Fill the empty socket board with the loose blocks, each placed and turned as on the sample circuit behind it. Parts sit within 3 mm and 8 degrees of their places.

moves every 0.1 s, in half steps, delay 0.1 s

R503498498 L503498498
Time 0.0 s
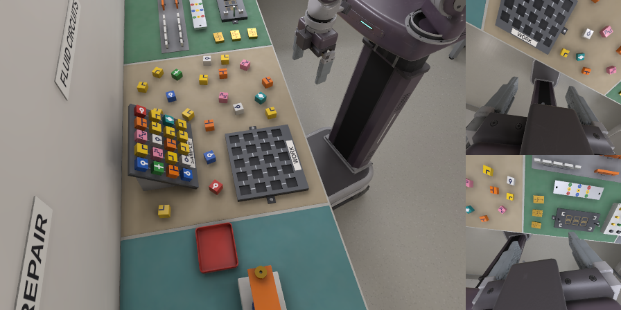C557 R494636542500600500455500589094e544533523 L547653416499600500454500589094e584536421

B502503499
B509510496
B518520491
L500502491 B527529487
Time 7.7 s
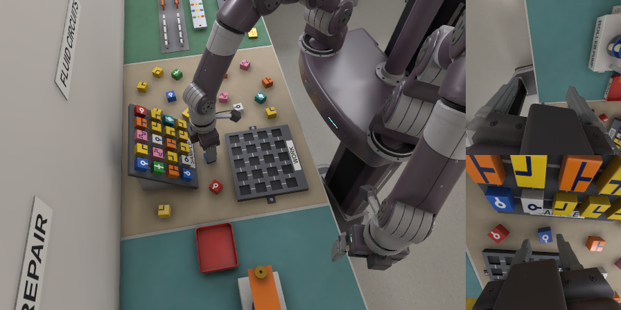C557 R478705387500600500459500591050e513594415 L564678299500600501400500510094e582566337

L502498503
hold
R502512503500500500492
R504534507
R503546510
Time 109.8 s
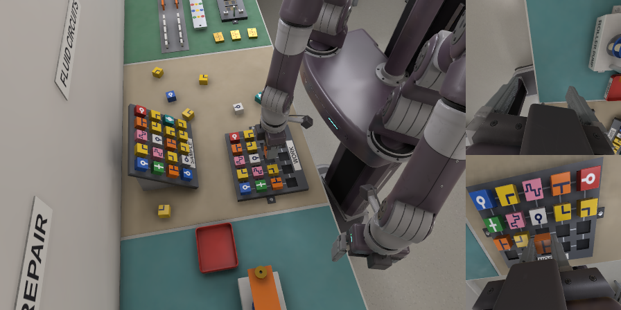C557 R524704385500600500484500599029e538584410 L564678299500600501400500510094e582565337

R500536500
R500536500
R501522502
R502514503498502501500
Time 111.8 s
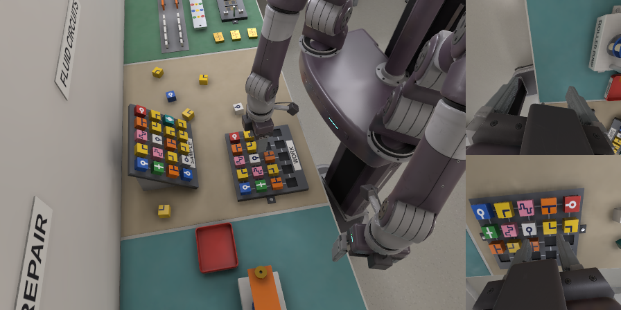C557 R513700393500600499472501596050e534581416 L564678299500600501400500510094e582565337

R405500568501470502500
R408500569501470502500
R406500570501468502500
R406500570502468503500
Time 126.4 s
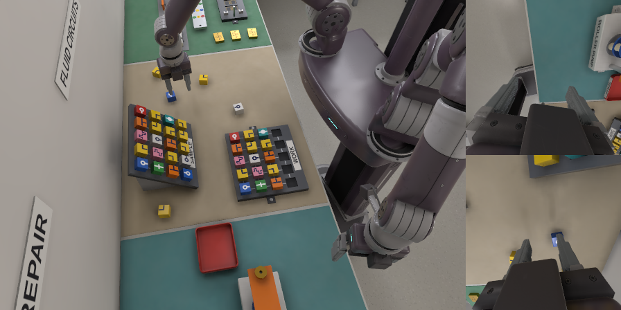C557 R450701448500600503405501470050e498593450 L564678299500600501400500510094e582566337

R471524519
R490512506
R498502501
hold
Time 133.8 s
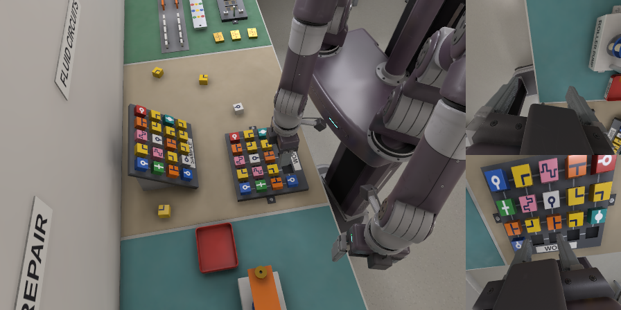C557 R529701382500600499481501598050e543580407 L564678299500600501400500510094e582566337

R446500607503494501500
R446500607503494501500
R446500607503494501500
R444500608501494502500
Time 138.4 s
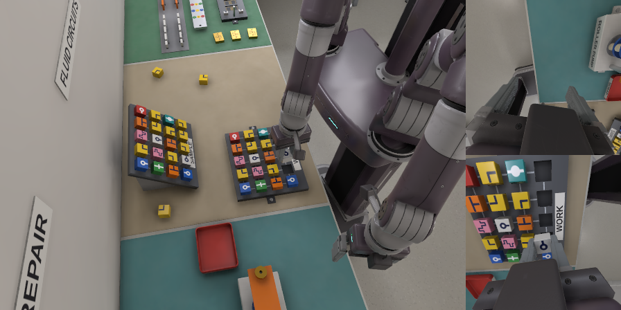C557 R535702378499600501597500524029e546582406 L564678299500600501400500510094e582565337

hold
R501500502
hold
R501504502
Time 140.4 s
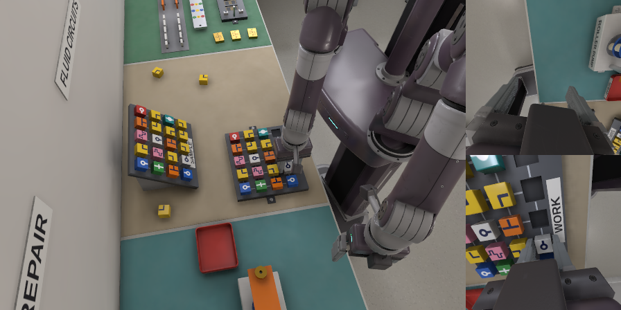C557 R537711376500600500599500516035e545590400 L564678299500600501400500510094e582565337

R484442525500492500500
R468458548500482500515
R449480575500470500500
R437494591500464500500
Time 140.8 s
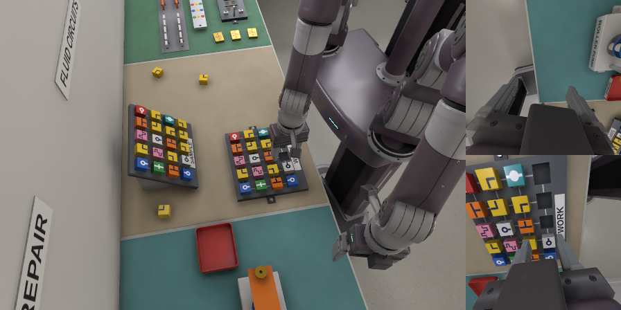C557 R532701383500600500597500525050e545581408 L564678299500600501400500510094e582565337

R433500596501462502500
R432500599501462502500
R433500600503462501500
R433500600503462501500
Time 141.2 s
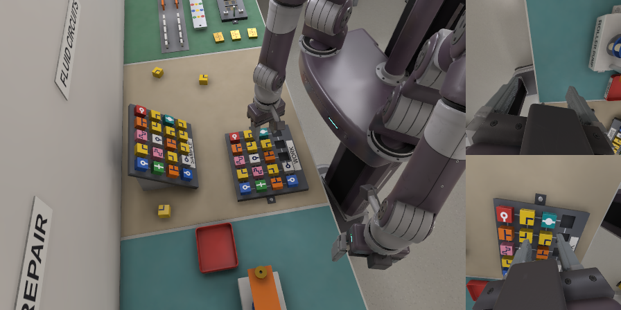C557 R518701402500600499587500550050e535578419 L564678299500600501400500510094e582565337

R432500599501460502500
R432500599501460502500
R431500601501462502500
R433500600504462502500
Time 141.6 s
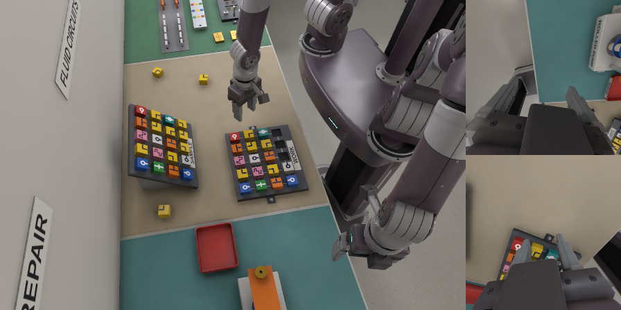C557 R505701422501600499569501572050e525577432 L564678299500600501400500510094e582565337

R433500600504462502500
R432500599503462501500
R432500599503462501500
R432500599502460503500
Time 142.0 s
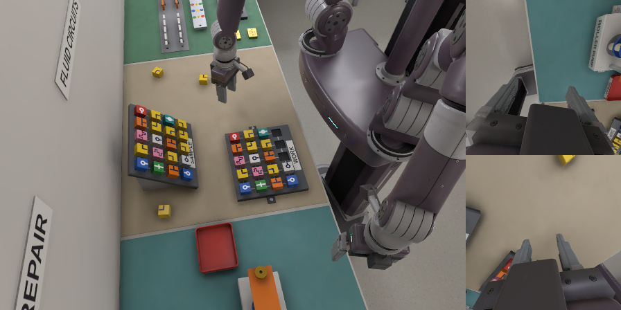C557 R491701442501600499547500588050e517579445 L564678299500600501400500510094e582565337

R434500598502460503500
R435502597503462501500
R435504595503464501500
R447512581503470501500
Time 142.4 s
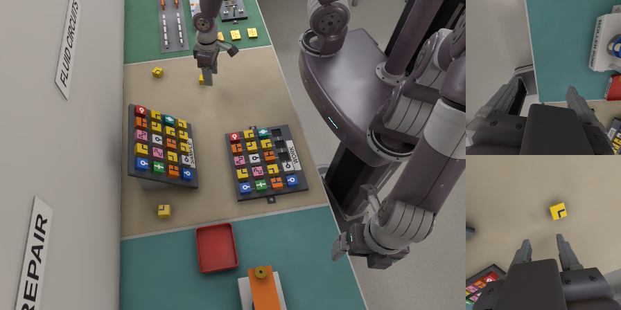C557 R477701462501600499521501598050e511582458 L564678299500600501400500510094e582565337

R464522558503478501500
R479524532501488502500
hold
R499502503501498502500
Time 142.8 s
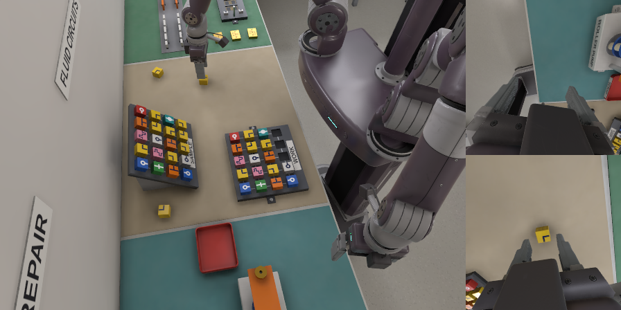C557 R470705472501600499508501600050e506588466 L564678299500600501400500510094e582565337

hold
hold
hold
R502522499501498502492
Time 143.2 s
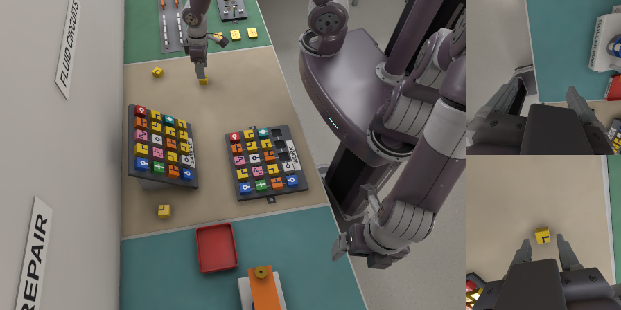C557 R470705472500600500507500600050e506589466 L564678299500600501400500510094e582565337

R503542498
R503544498
R502532499
R503518501
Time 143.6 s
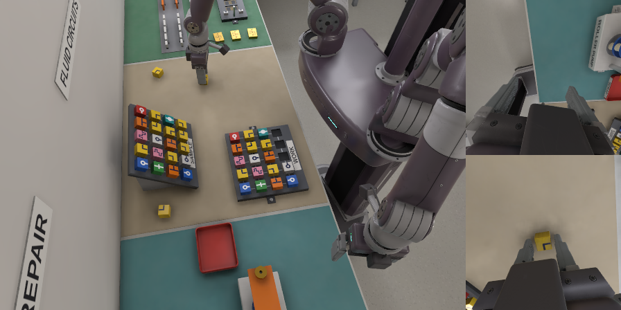C557 R470713472500600500506500600042e503593466 L564678299500600501400500510094e582565337

hold
hold
R502498499500500500460
R502498499500500500460
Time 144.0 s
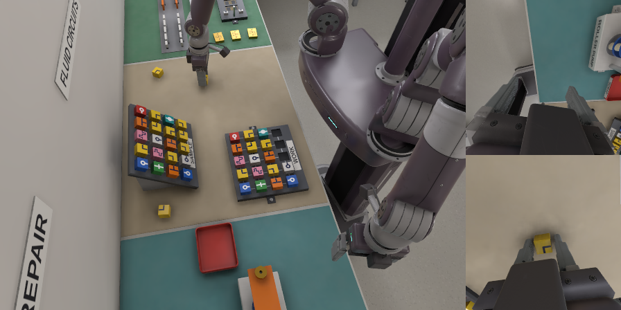C557 R470714472499600500506500600042e501595466 L564678299500600501400500510094e582565337

R502498499500500500469
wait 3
R501498502
R501494502
R501472502
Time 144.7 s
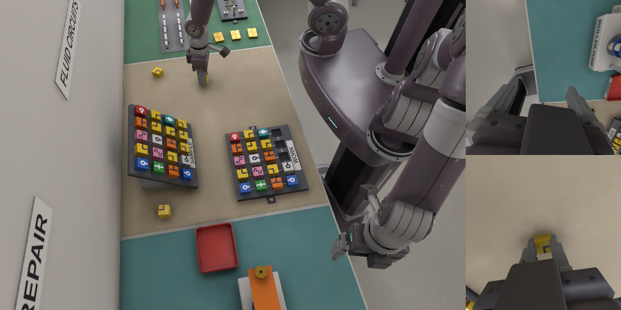C557 R470714472500600500506500600029e501595466 L564678299500600501400500510094e582565337

R503448498500498500500
R514436485500488500500
R531440469500476500500
R552458442499460498500
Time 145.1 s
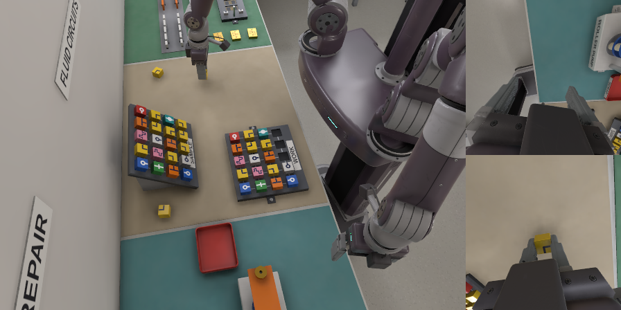C557 R471706471499600500503500600029e506588465 L564678299500600501400500510094e582565337

R572478420501446497500
R579490409500438500500
R582496409499436498500
R584500408499434498500
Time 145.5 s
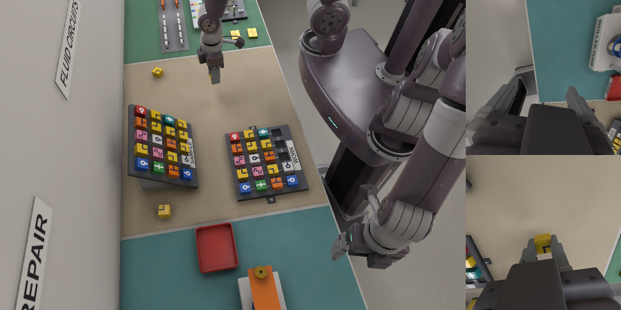C557 R484700456499600501468499595029e514580455 L564678299500600501400500510094e582565337

R582500409499436498500
R583500407499436498500
R583500407497434499500
R584500408496434498500
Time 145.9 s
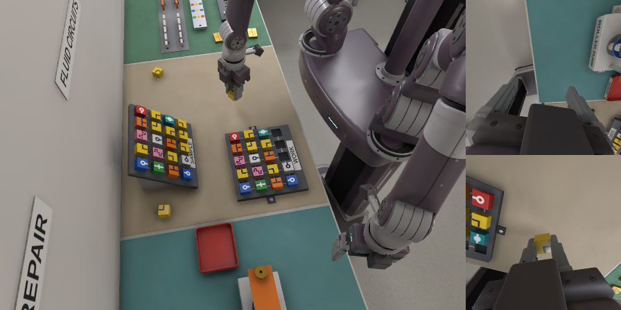C557 R500700437499600501429498570029e522576442 L564678299500600501400500510094e582565337

R582500409498436497500
R583500407499436498500
R581500408499436498500
R581504412498438497500
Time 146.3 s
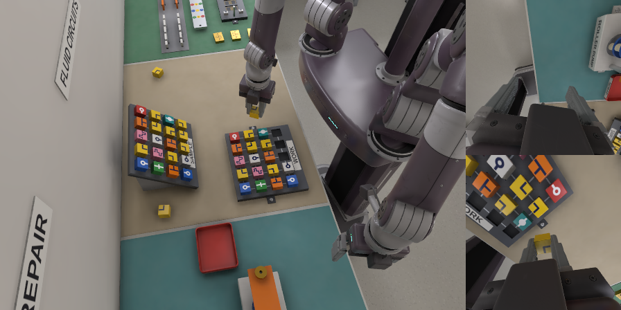C557 R517700417499600501405499530029e532576429 L564678299500600501400500510094e582565337

R575510418496442498500
R558520437496454498500
R537526460499470498500
R518518483499486498500
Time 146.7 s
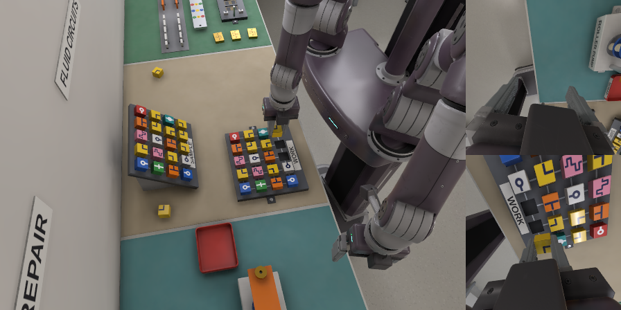C557 R531702401499600501400499490029e541578417 L564678299500600501400500510094e582565337

R506508494
hold
hold
R503516501
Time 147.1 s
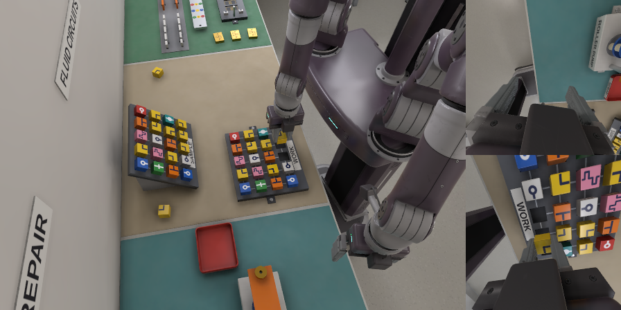C557 R533705398500600500401500484029e542580414 L564678299500600501400500510094e582565337

R503534501
R501532502
R501522502
R502516503
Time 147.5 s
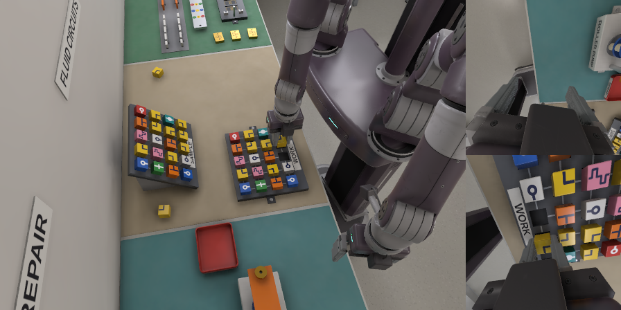C557 R533710398500600501401500484029e540584410 L564678299500600501400500510094e582565337

R501514502
hold
hold
R499502503500500500510
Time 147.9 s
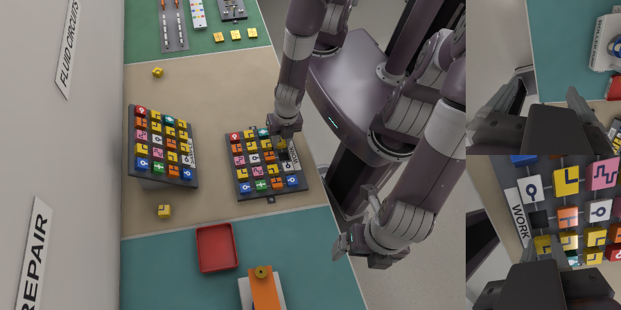C557 R533712398500600500401500484029e540586409 L564678299500600501400500510094e582565337

R499502503500500500506
hold
hold
R502494503
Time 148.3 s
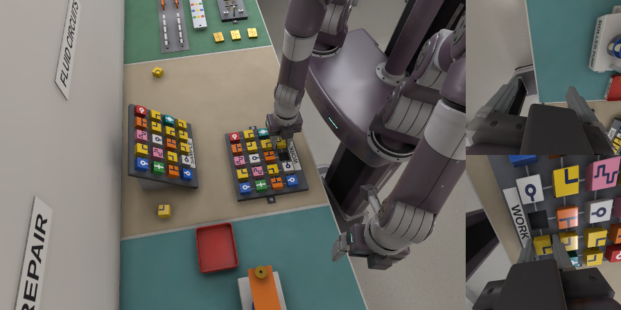C557 R533713398500600500401500484035e539587409 L564678299500600501400500510094e582565337

R502474503
R499450503
R486442512500496500500
R469448527501492502515
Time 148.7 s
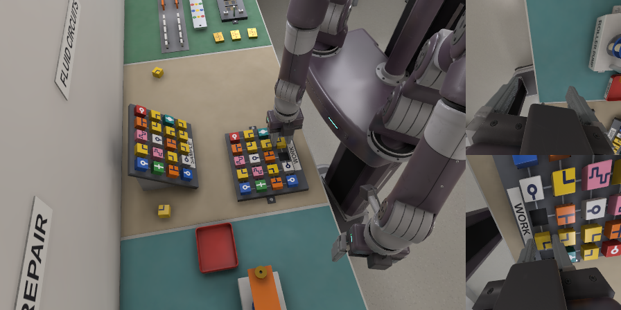C557 R533708398500600500401500484035e541582412 L564678299500600501400500510094e582565337

R443468546503486501500
R423488563503482501500
R413498573505478501500
R411500574505478501500
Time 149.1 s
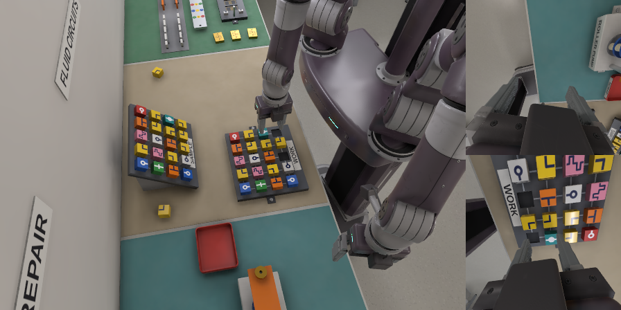C557 R523701406500600501403500475050e536577422 L564678299500600501400500510094e582565337

R411498574504478502500
R411498574505478504500
R411498574505476504500
R410498572505476504500
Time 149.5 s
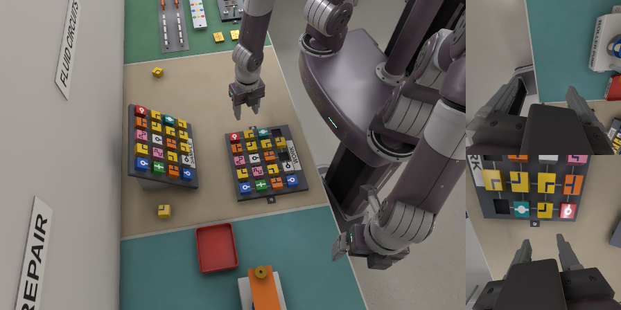C557 R505701421499600503408500460050e525577431 L564678299500600501400500510094e582565337

R410498572505478504500
R411498574505478504500
R411498574505478504500
R409498575505478504500
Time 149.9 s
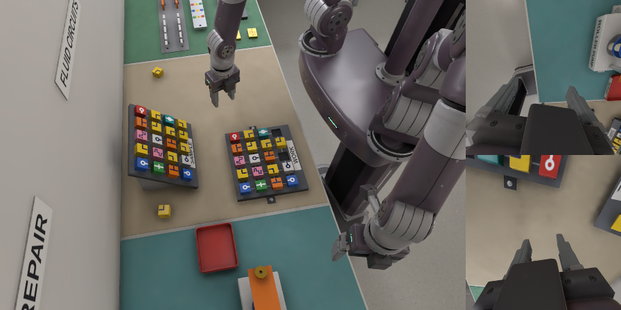C557 R487700436497600505416500446050e516580441 L564678299500600501400500510094e582565337

R408498573505478504500
R410500572506476506500
R413500573506476506500
R413498573505478504500
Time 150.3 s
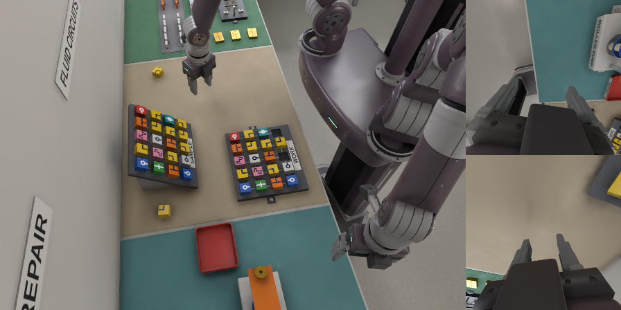C557 R468700450494600506426500433050e508584450 L564678299500600501400500510094e582565337

R413498573503478505500
R412498571503478505500
R412498571503478505500
R412500571503478505500
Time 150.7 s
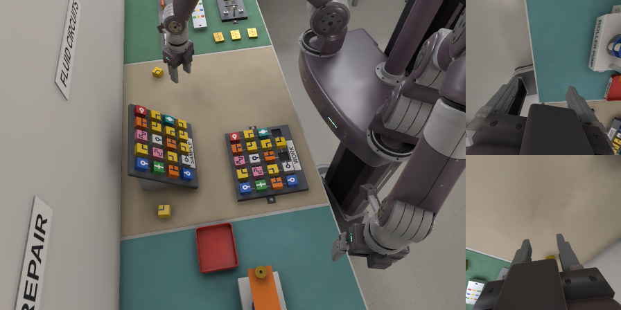C557 R450700465491599507438500422050e500591458 L564678299500600501400500510094e582565337

R413502570503478505500
R419506564503480505500
R439516551503484505500
R463526532502490503500
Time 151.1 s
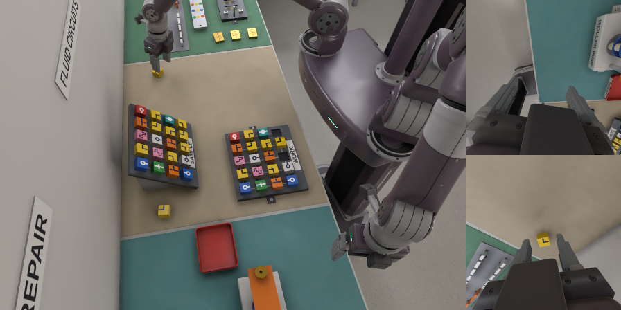C557 R432701479488599507450500413050e493602466 L564678299500600501400500510094e582565337

R483518514
hold
hold
hold
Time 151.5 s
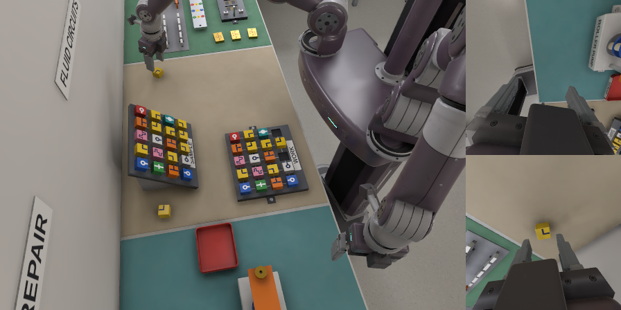C557 R427705483487599507454500411050e491608469 L564678299500600501400500510094e582565337

R501500502
R501504502501500502492
R502524499
R503544498
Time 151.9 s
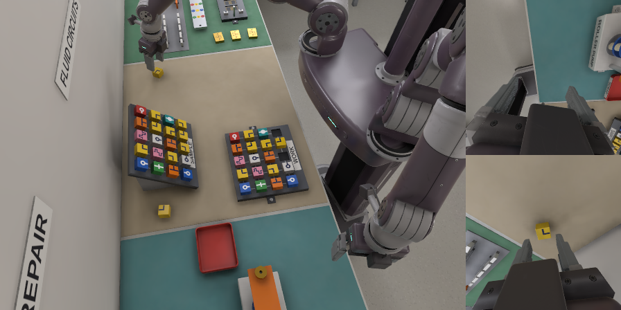C557 R427705484486599507454500411042e491608469 L564678299500600501400500510094e582565337

R503546498
R502534499
R502516499
hold
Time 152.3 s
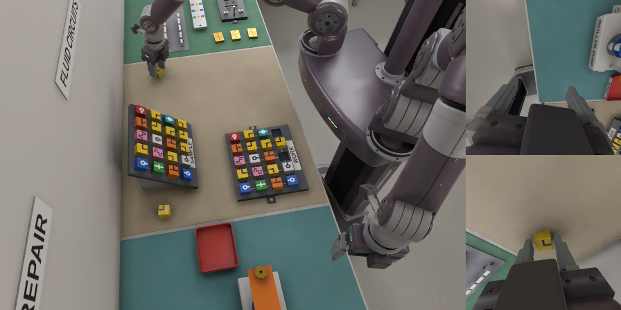C557 R427714483486599507454500411042e489614469 L564678299500600501400500510094e582565337

hold
R503496501500500500460
R501498502500500500460
R500498500500500500460
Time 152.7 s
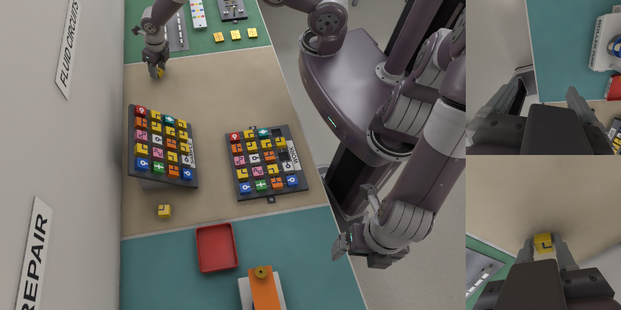C557 R427714483486599507454500411040e489615469 L564678299500600501400500510094e582565337

hold
R502494499
R503472501
R504446500
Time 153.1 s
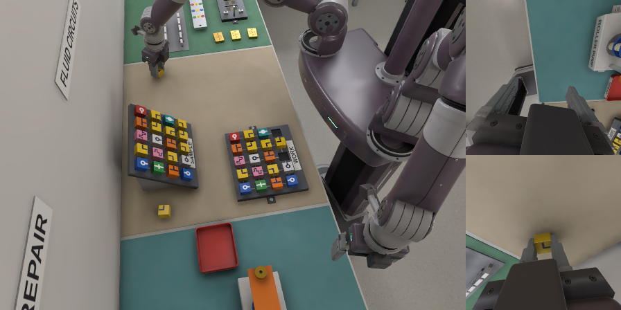C557 R427714483486599507454500411029e489615469 L564678299500600501400500510094e582565337

R517434490500504500500
R535440477499508498500
R561458458499514498500
R585476442499522498500
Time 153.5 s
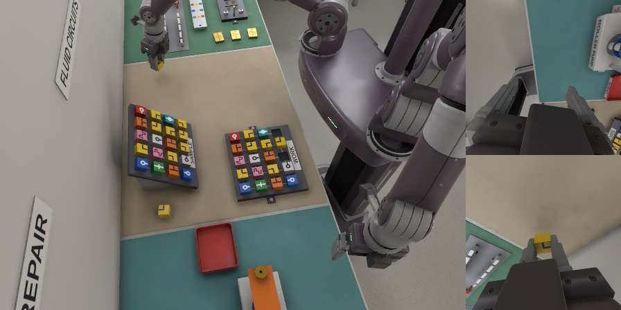C557 R430703481486599508452500412029e493604467 L564678299500600501400500510094e582565337

R595490436499524498500
R598496435499524498500
R598500435499524498500
R597500436501524497500
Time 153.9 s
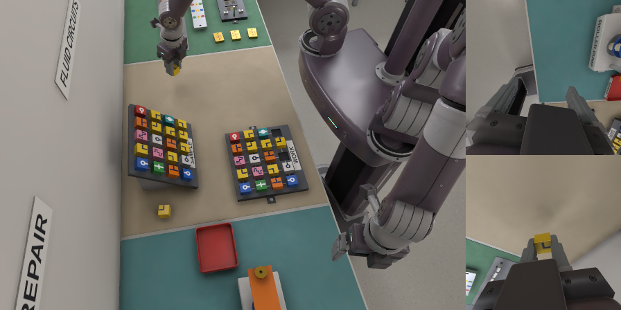C557 R448700468486599510438499421029e501590459 L564678299500600501400500510094e582565337

R597500436501524497500
R597500436499526498500
R599500436499526498500
R599500436499524498500
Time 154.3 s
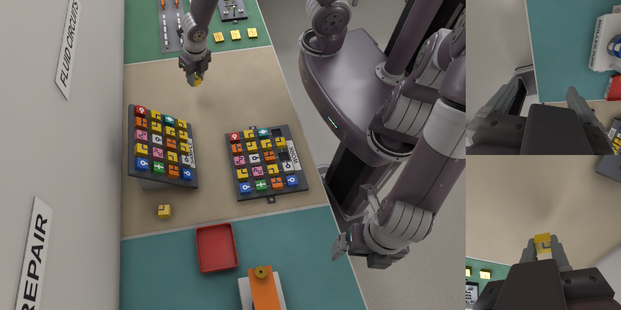C557 R467700454489599512426500433029e510583450 L564678299500600501400500510094e582565337

R598502435499524498500
R598502435499526498500
R598502435499526498500
R598500437496524498500
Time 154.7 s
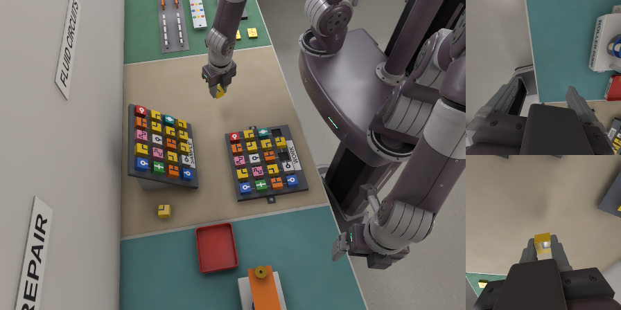C557 R487700441491599514415500447029e520580441 L564678299500600501400500510094e582565337

R599502436496524498500
R598502437499524498500
R599502436499526498500
R599502436498524497500
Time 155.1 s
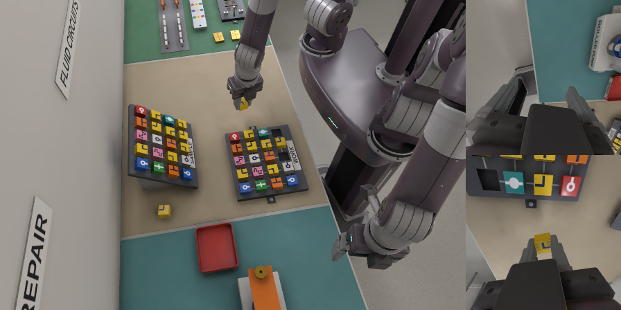C557 R507700427493599516407499463029e531578432 L564678299500600501400500510094e582565337

R598504437498524497500
R587508443498522497500
R566520458498518497500
R542528473498512497500
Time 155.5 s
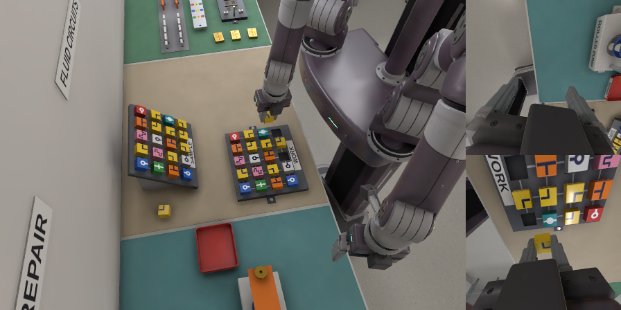C557 R526701414495599516402499479029e542579423 L564678299500600501400500510094e582565337

R521520488
hold
hold
hold
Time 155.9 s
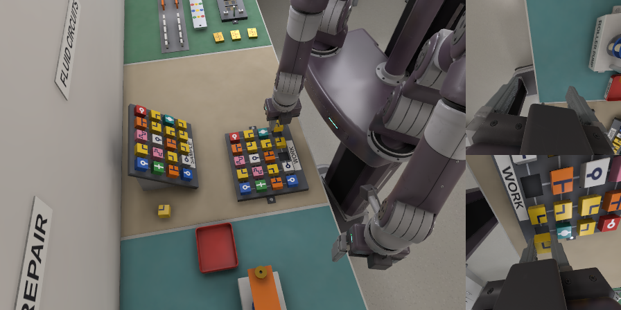C557 R531704410498599516401500484029e543581419 L564678299500600501400500510094e582565337

R502518503
R504536502
R501536502498500501500
R500522500
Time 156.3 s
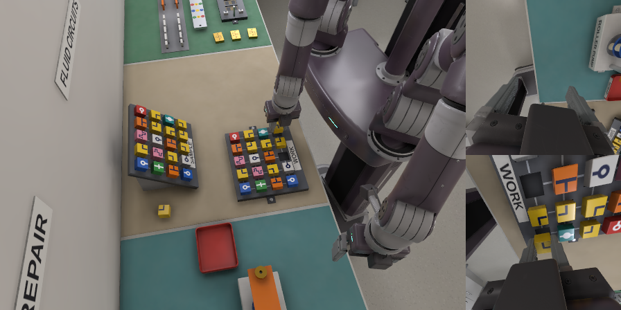C557 R532708410498599516401500484029e542585417 L564678299500600501400500510094e582565337

R499514503
R502512503
R501508502
hold
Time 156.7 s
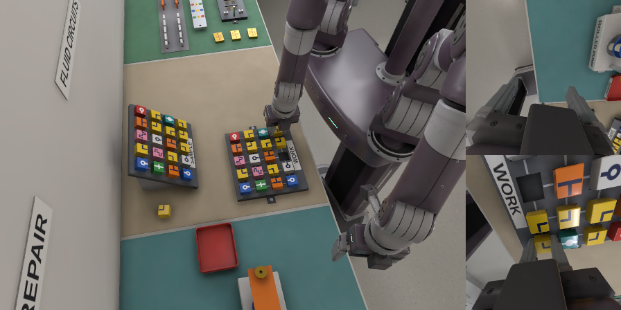C557 R532712410497599515401500484029e541588415 L564678299500600501400500510094e582565337

hold
R501502502500500500510
R501502502500500500506
hold
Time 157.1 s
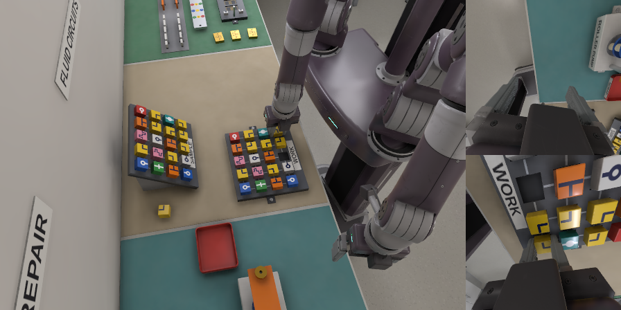C557 R532713410497599516401500484033e541588415 L564678299500600501400500510094e582565337

hold
hold
hold
hold
